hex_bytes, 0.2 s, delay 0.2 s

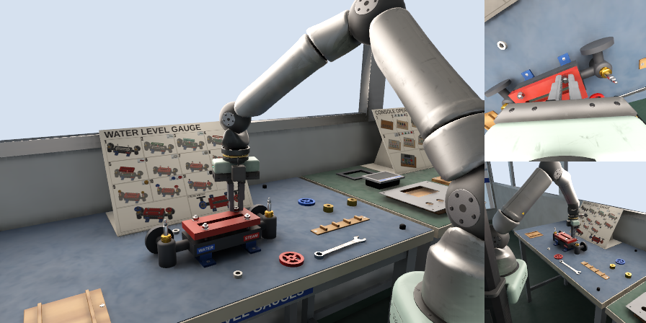R -18 320 830, 0 100 0, 98 0 21, 12. Camera 1262, 0 24 97, 100 0 0

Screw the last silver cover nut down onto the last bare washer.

8018028877FC806916FFD
